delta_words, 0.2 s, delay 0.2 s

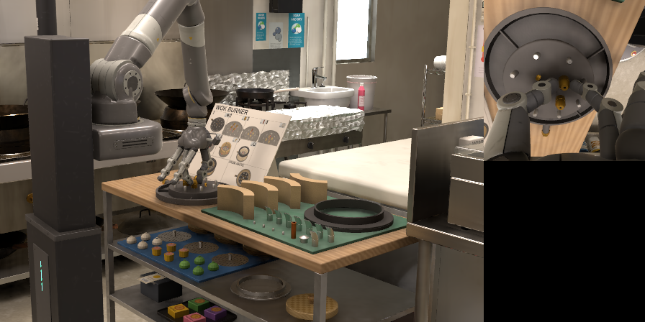R -152 561 2330, -4 100 -4, -68 -6 -73, 17, tips 0 -21 175, 30 120 161, 0 19 178, -30 122 160. Camera 632, 0 21 98, 100 -1 0

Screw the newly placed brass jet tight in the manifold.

R down 2 cw 39 close 16t500508497i500490508m500485494r500488509
